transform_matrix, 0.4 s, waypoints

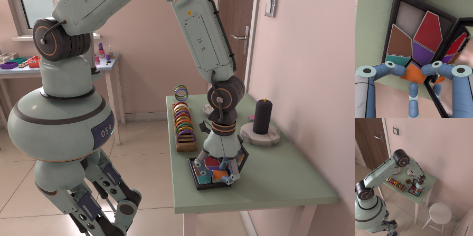R 468 -109 25, -1 0 -100, 98 21 -1, 33, tips 0 -25 132, 22 11 132, -22 11 133. Base. Camera 480 -665 494, -20 86 -46, 98 22 -2
matrix: -0.208 0.978 -0.008 0.468 0.978 0.208 0.004 -0.109 0.005 -0.007 -1.000 0.025; gripper: 0.033; thumb: 0.000 -0.025 0.132; index: 0.022 0.011 0.132; middle: -0.022 0.011 0.133
base: 0.000 0.000 0.000

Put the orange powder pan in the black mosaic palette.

matrix: -0.204 0.979 -0.008 0.464 0.979 0.204 -0.003 -0.106 -0.001 -0.009 -1.000 0.019; gripper: 0.019; thumb: 0.000 -0.025 0.131; index: 0.017 0.009 0.130; middle: -0.017 0.010 0.131
